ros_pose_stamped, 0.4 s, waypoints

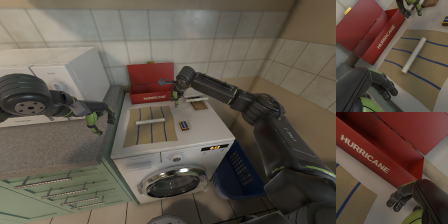R 627 -200 926, -1 1 -100, 100 -9 -1, 46, tips 15 16 124, 23 78 126, 7 77 125, -10 40 66, -21 40 59. L 447 135 995, 1 0 -100, -85 53 -1, 42, tips 15 -19 124, 24 -75 125, 6 -75 125, -10 -40 66, -22 -39 60. Base. Camera 105 -21 1306, 75 -19 -64, -25 -97 0
right_pose: {position: {x: 0.6273, y: -0.1998, z: 0.9264}, orientation: {x: -0.737, y: -0.676, z: 0.002, w: 0.008}}
right_gripper: {position: 0.0465}
right_thumb: {thumb_x: 0.0148, thumb_y: 0.0160, thumb_z: 0.1243}
right_index: {index_x: 0.0234, index_y: 0.0775, index_z: 0.1258}
right_middle: {middle_x: 0.0065, middle_y: 0.0775, middle_z: 0.1251}
right_ring: {ring_x: -0.0098, ring_y: 0.0402, ring_z: 0.0656}
right_little: {little_x: -0.0211, little_y: 0.0396, little_z: 0.0590}
left_pose: {position: {x: 0.4474, y: 0.1349, z: 0.9945}, orientation: {x: -0.484, y: 0.875, z: -0.003, w: 0.002}}
left_gripper: {position: 0.0418}
left_thumb: {thumb_x: 0.0150, thumb_y: -0.0185, thumb_z: 0.1244}
left_index: {index_x: 0.0237, index_y: -0.0753, index_z: 0.1253}
left_middle: {middle_x: 0.0060, middle_y: -0.0753, middle_z: 0.1252}
left_ring: {ring_x: -0.0097, ring_y: -0.0402, ring_z: 0.0665}
left_little: {little_x: -0.0215, little_y: -0.0394, little_z: 0.0597}
base: {forward: 0.0000, left: 0.0000, turn_left: 0.000}

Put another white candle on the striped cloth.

right_pose: {position: {x: 0.6816, y: -0.3536, z: 0.9323}, orientation: {x: -0.727, y: -0.686, z: -0.003, w: 0.008}}
right_gripper: {position: 0.0467}
right_thumb: {thumb_x: 0.0149, thumb_y: 0.0161, thumb_z: 0.1243}
right_index: {index_x: 0.0235, index_y: 0.0778, index_z: 0.1258}
right_middle: {middle_x: 0.0065, middle_y: 0.0779, middle_z: 0.1250}
right_ring: {ring_x: -0.0098, ring_y: 0.0401, ring_z: 0.0655}
right_little: {little_x: -0.0216, little_y: 0.0396, little_z: 0.0585}
left_pose: {position: {x: 0.4474, y: 0.1347, z: 0.9945}, orientation: {x: -0.484, y: 0.875, z: -0.003, w: 0.002}}
left_gripper: {position: 0.0421}
left_thumb: {thumb_x: 0.0151, thumb_y: -0.0181, thumb_z: 0.1244}
left_index: {index_x: 0.0237, index_y: -0.0748, index_z: 0.1254}
left_middle: {middle_x: 0.0063, middle_y: -0.0752, middle_z: 0.1253}
left_ring: {ring_x: -0.0098, ring_y: -0.0399, ring_z: 0.0664}
left_little: {little_x: -0.0214, little_y: -0.0395, little_z: 0.0597}
